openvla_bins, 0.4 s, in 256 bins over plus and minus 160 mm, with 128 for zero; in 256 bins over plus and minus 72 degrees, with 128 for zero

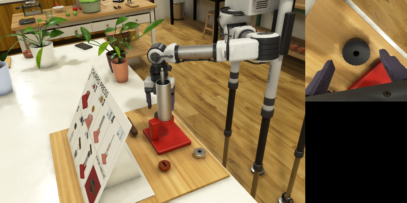R 33 18 1096, 7 86 51, 97 6 -23, 81. Base. Camera 648, -7 -86 -51

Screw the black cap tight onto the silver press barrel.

128 131 130 128 128 128 188 128 128 128
